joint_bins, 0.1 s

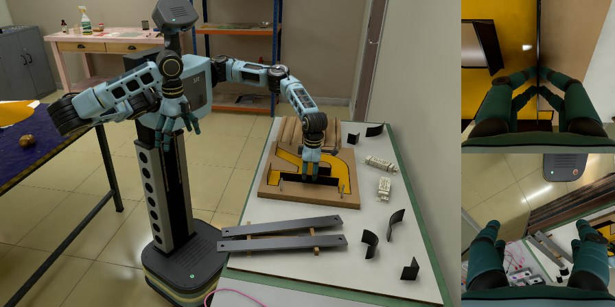R joints 129 73 -94 124 -61 110 146, 337 -271 326, 0 0 -100, 0 100 0, 112, tips 19 -66 131, 19 66 131, -19 66 131, -19 -66 131. L joints 90 16 -106 56 -81 77 -27, 591 121 71, 0 0 -100, 41 -91 0, 0, tips 19 7 131, 19 -8 131, -19 -8 131, -19 8 131. Torso joints 696. Base. Camera 1042 -878 794, -55 67 -50, 78 62 -3

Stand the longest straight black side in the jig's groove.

128 128 128 128 128 128 128 255 128 128 128 128 128 128 128 128 128 128 128 128 128 128 128 128 128 128 128 17 128 130 128 128 125 128 128 125 128 128 131 128 128 128 128 128
